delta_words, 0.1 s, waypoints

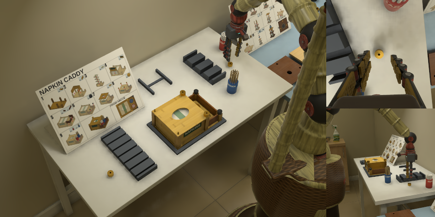R 345 1372 1568, 0 100 0, 90 0 43, 46. Base. Camera 1447, 0 75 66, 100 0 0

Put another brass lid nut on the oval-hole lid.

R down 25 tipaway 0 B500500500
